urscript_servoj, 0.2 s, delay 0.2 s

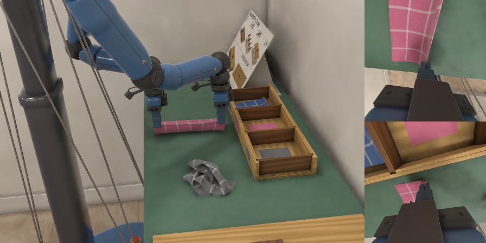R joints -39 25 61 0 -85 43, 465 103 49, 0 1 -100, -6 -100 -1, 2. L joints -34 -28 118 0 -89 31, 231 116 49, 1 0 -100, -5 -100 0, 2. Torso joints 785. Base. Camera 277 -1322 825, 3 88 -47, 100 -7 -7
servoj([-0.6893, 0.4298, 1.0614, 0.0052, -1.4849, 0.7459]) # right
rq_move(249) # right
servoj([-0.5873, -0.4897, 2.0552, -0.0030, -1.5612, 0.5326]) # left
rq_move(249) # left
set_torso([0.785])
set_base([0.000, 0.000, 0.0000])

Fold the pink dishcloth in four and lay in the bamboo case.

servoj([-0.6495, 0.3909, 1.0270, -0.0026, -1.4167, 0.7073]) # right
rq_move(157) # right
servoj([-0.7181, -0.4344, 1.9277, -0.0030, -1.4877, 0.6637]) # left
rq_move(157) # left
set_base([0.000, 0.000, -0.0003])
